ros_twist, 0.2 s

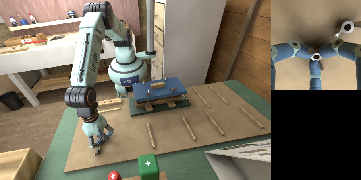R 574 -173 17, 0 0 -100, 7 -100 0, 11, tips 0 -13 131, 13 6 132, -11 6 132. Base. Camera 918 -15 522, -79 4 -61, 14 98 -11

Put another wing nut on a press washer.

twist: {linear: {x: -0.002, y: 0.000, z: 0.100}, angular: {x: 0.00, y: 0.00, z: 0.00}}
gripper: {position: 0.000}
thumb: {thumb_x: 0.000, thumb_y: 0.000, thumb_z: 0.000}
index: {index_x: 0.000, index_y: 0.000, index_z: 0.000}
middle: {middle_x: 0.000, middle_y: 0.000, middle_z: 0.000}
cmd_vel: {linear: {x: 0.000, y: 0.000}, angular: {z: 0.00}}
